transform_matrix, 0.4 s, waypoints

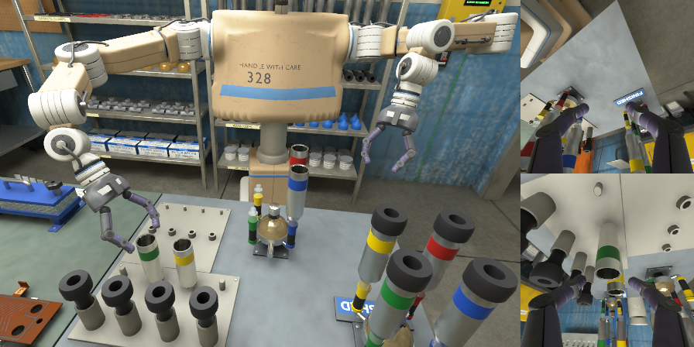R 491 -334 905, 24 52 -82, -91 42 0, 62, tips 0 -40 146, 0 39 147. L 343 249 1001, 27 -22 -94, 65 76 0, 54, tips 0 36 146, 0 -35 147. Base. Camera 950 -104 1357, -84 5 -54, 4 100 3
right matrix: -0.345 -0.907 0.243 0.491 -0.741 0.422 0.522 -0.334 -0.576 0.000 -0.818 0.905; gripper: 0.062; thumb: 0.000 -0.040 0.146; index: 0.000 0.039 0.147
left matrix: -0.715 0.645 0.268 0.343 0.606 0.764 -0.222 0.249 -0.348 0.004 -0.938 1.001; gripper: 0.054; thumb: 0.000 0.036 0.146; index: 0.000 -0.035 0.147
base: 0.000 0.000 0.000

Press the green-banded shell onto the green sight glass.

right matrix: -0.345 -0.906 0.243 0.492 -0.741 0.422 0.522 -0.332 -0.576 0.000 -0.818 0.906
left matrix: -0.715 0.645 0.268 0.343 0.605 0.764 -0.223 0.249 -0.349 0.002 -0.937 1.001; thumb: 0.000 0.036 0.145; index: 0.000 -0.035 0.146
